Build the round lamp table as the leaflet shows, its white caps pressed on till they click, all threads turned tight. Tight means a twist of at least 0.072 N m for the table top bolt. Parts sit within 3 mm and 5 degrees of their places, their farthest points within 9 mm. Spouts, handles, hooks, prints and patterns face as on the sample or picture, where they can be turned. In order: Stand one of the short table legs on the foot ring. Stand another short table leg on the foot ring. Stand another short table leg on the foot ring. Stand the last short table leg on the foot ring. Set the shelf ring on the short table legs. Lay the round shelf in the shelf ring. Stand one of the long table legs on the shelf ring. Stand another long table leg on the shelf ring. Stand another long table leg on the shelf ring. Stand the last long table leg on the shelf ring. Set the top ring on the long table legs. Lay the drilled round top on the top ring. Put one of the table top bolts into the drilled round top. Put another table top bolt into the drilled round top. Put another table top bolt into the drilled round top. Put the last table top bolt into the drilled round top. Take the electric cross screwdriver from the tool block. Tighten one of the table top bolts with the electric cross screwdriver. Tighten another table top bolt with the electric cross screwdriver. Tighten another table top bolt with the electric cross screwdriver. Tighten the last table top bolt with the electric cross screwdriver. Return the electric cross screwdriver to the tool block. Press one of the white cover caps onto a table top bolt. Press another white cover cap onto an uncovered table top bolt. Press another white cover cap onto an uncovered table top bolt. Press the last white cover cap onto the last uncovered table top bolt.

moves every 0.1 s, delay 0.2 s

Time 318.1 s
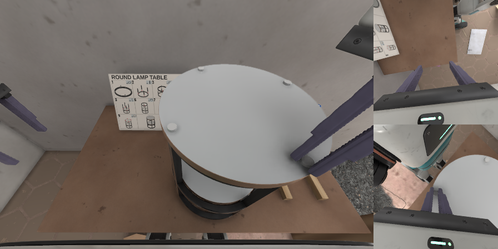C550 R542548268476596486449499586015e625510256 L395581297500600499495499400090e363534233 E500550

R501513500
R501514500
hold
hold
R500507500
R500502500500500499514
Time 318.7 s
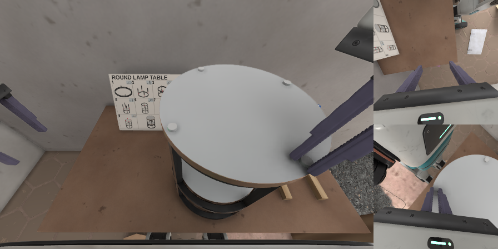C550 R542548268475596486449499586015e626511256 L395582297500600500495500400090e363534233 E500550

R500501500
hold
hold
hold
hold
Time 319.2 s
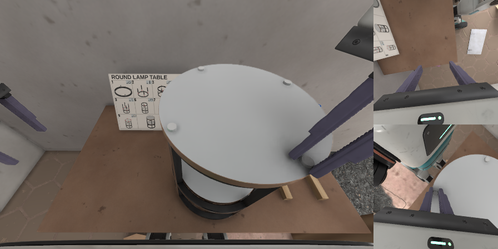C550 R542548268476596486449500586029e625510256 L395581297500600499495499400090e363534233 E500550

R500499500
R500497500
R500493500
R500485500
R500477500500500500540e495488500
R500468500500500500540e492483500
